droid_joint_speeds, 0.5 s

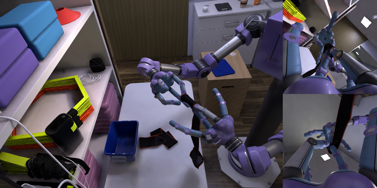R joints 51 16 69 141 -124 -75, 695 -141 515, 0 99 -14, -84 7 53, 7, tips 0 -15 176, 141 0 162, 0 12 175, -141 0 162. L joints 44 -6 74 124 -101 157, 689 -59 533, 0 -98 18, 15 17 97, 0, tips 0 9 183, 115 0 177, 0 -8 183, -116 0 177. Camera 1078 303 1140, -30 -66 -69, -83 54 -15

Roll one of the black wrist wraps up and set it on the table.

[-0.12, -0.02, 0.17, -0.04, 0.06, 0.11, 0.92, 0.000, -0.009, 0.006, 0.018, 0.000, -0.014, 0.000, 0.016, 0.010, -0.016, 0.000, -0.014, 0.00, 0.00, 0.00, 0.00, 0.00, 0.00, 1.00, 0.000, 0.000, 0.000, 0.000, 0.000, 0.000, 0.000, 0.000, 0.000, 0.000, 0.000, 0.000]
